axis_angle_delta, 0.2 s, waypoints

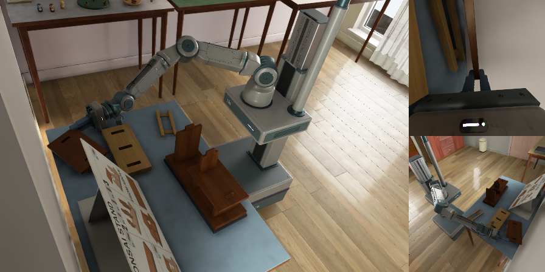R 921 -8 51, 95 28 -15, 14 5 99, 11. Base. Camera 1017 955 939, -42 -59 -69, -87 47 14

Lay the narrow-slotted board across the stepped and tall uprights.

position: 0.0 0.0 0.4; rotation: 1.00 0.02 -0.05 0.4; gripper: 0.0
base: 0.0 0.0 0.0
